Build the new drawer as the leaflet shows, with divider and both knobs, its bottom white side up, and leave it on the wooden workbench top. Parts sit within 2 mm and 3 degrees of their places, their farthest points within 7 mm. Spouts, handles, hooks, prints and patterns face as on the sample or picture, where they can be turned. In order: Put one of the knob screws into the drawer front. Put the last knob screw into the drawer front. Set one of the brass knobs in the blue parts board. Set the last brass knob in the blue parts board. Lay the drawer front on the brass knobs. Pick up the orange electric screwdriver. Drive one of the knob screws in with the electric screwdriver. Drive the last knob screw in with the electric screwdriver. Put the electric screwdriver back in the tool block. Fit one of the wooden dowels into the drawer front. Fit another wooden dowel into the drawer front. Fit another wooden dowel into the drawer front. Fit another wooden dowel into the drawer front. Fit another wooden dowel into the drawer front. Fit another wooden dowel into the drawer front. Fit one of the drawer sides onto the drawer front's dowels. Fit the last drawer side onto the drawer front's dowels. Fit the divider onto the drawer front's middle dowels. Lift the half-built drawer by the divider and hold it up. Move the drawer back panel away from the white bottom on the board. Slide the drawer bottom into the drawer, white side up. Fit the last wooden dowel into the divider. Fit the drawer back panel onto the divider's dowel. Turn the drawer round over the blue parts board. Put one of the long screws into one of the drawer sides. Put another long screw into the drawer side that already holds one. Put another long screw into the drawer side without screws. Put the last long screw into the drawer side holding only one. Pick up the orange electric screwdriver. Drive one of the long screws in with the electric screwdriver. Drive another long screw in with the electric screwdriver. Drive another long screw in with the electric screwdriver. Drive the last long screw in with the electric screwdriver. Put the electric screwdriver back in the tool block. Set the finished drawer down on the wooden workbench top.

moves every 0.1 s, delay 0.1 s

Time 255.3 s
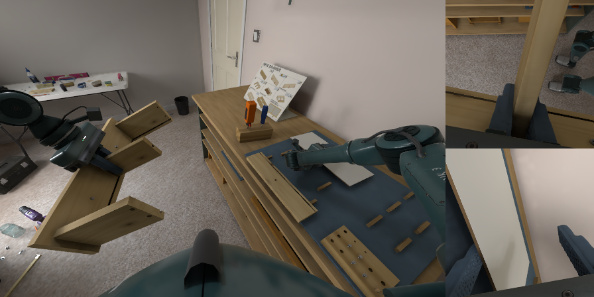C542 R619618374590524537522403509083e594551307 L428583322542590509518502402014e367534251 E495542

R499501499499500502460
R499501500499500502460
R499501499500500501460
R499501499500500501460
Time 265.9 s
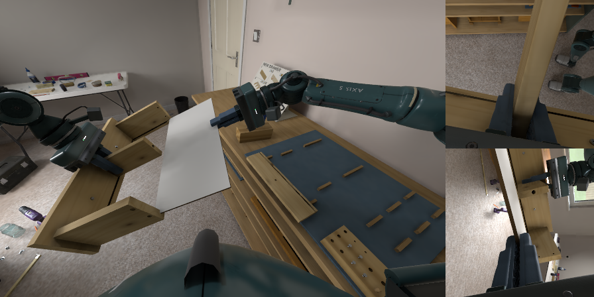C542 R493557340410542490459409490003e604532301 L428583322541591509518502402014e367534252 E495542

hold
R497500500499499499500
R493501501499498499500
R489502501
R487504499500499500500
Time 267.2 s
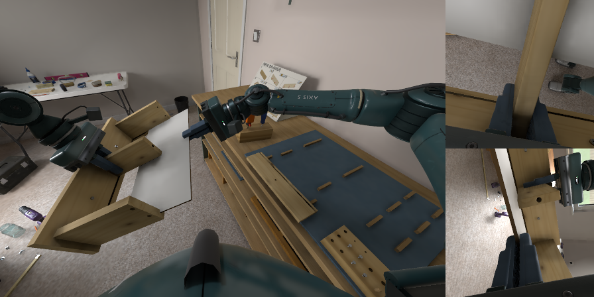C542 R472566338411543487458410489003e589533311 L428583322542590509518502402014e367534252 E495542

R476511496e481511508
R477510496
R479509497
R481508498499500501500
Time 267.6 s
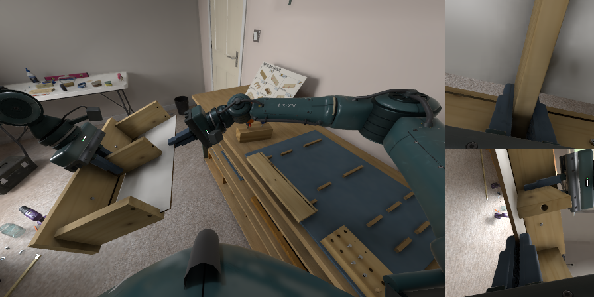C542 R462571336411543487458410489003e581537314 L428583322542590509518502402014e367534252 E495542

R486506498
R491504499
R494502499
R494502499
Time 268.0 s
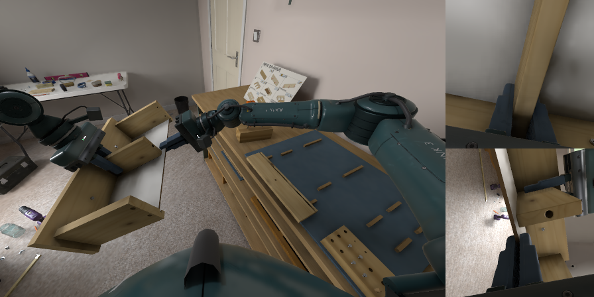C542 R456574335411543487458410490003e575539316 L428583322541591509518502402014e367534252 E495542

R496501499
hold
hold
R500498500500500500500
R499498501500499500517
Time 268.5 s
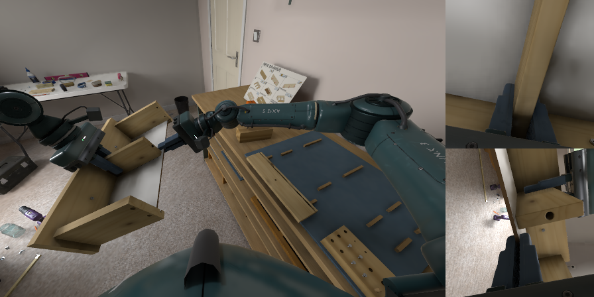C542 R455574335411543486458410490003e574539316 L428583322541591509518502402014e367534252 E495542

R499498500
R500499499500500500500
hold
R502500500
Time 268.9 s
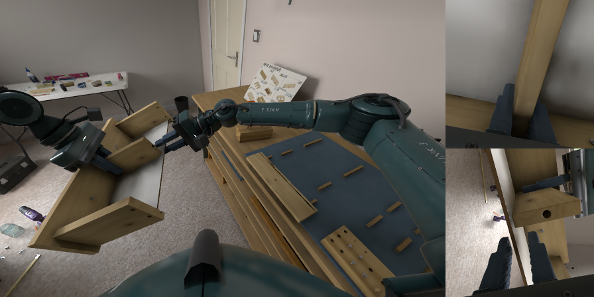C542 R454574336411543486458410489020e573539316 L428583322541591509518502402014e367534252 E495542

R506498500
R512494501
R519490502
R523489503
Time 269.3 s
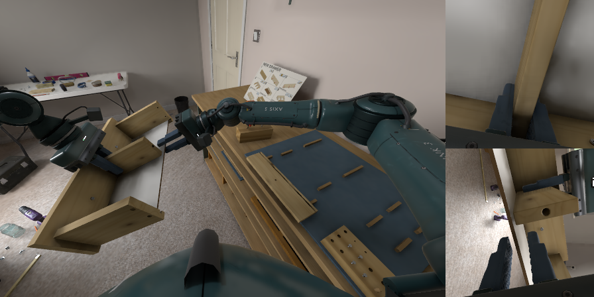C542 R457573336411543486458410489020e575539316 L428583322541591509518502402014e367534252 E495542

R520490502e516494495
R514493501e511493496
R507496501e505496498
R503499500e503501499
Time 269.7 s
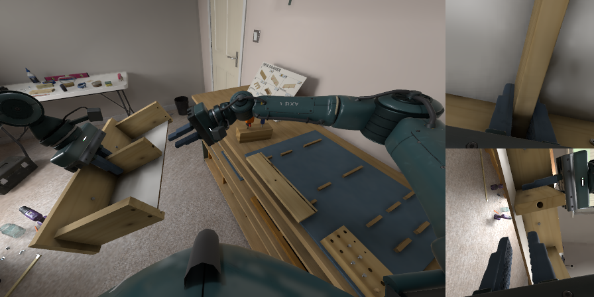C542 R465569337411543486458410489020e582536314 L428583322541591509518502402014e367534252 E495542

Re500499500
hold
hold
hold
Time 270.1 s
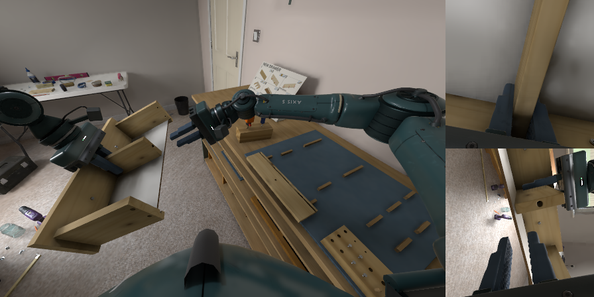C542 R466568337411543486458410489020e583536314 L428583322541591509518502402014e367534252 E495542

hold
B499501499
B493506493
B485515484
B476523475
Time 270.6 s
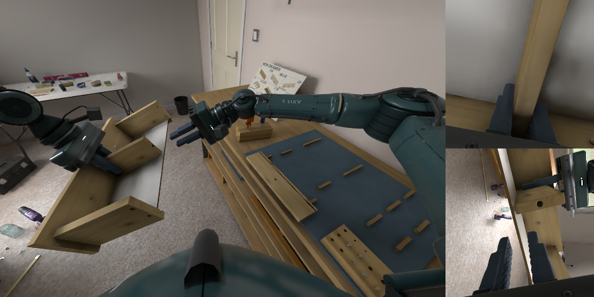C542 R466568337411543486458410490020e582536313 L428583322541591509518502402014e367534251 E495542

B470528469
B468531465
B468531465
B471528469
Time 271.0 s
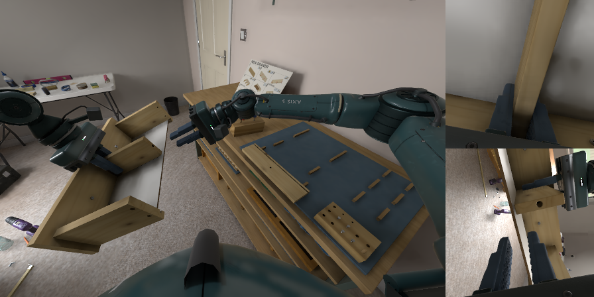C542 R466568337411543486458410489020e583536314 L428583322541591509518502402014e367534252 E495542

B477523475
B484515483
B493506493
hold
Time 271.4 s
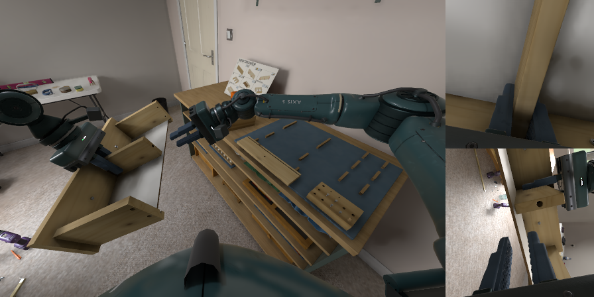C542 R466568337411543486458410489020e583536314 L428583322542590509518502402014e368534252 E495542

hold
hold
hold
hold
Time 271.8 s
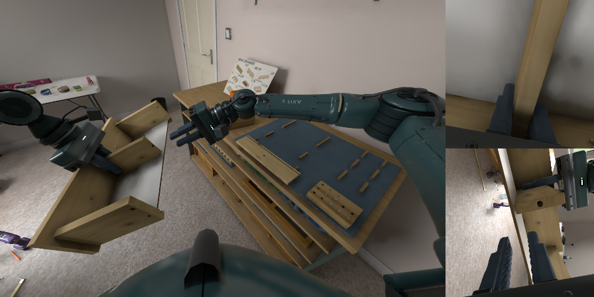C542 R466568337411543486458410489020e583536313 L428583322541591509518502402014e367534251 E495542

hold
R506500500499503499500 L500500500500500500500
R512501501497506498500
R520501503494510497500
